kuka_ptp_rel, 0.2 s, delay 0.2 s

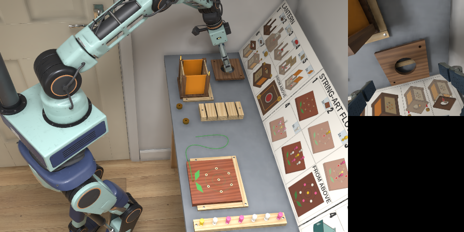R joints 16 58 22 72 -47 43 67, 717 -98 76, 27 -23 -94, 65 76 0, 138. Torso joints 404. Base. Camera -308 -749 1061, 49 44 -75, 69 -72 3

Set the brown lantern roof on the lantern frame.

; hold
